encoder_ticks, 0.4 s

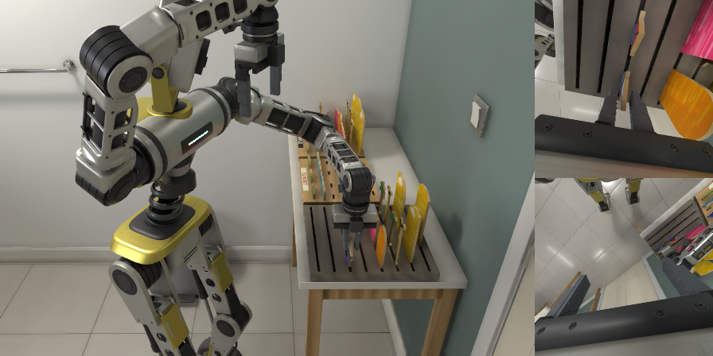R joints 155 11 -102 84 -28 100 -109, 279 1 558, 0 0 -100, 0 100 0, 110. L joints 52 43 -65 100 63 -92 -12, 436 204 89, 0 0 -100, 88 47 0, 19. Torso joints 459. Base. Camera 711 -759 927, -41 74 -54, 88 48 -1
3809,2177,884,3003,1735,3188,810,110,2639,2539,1312,3181,2766,1003,1914,19,459,0,0,2048

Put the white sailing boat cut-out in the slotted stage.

3809,2177,884,3002,1735,3188,810,110,2636,2539,1311,3179,2763,1008,1913,0,459,0,0,2048
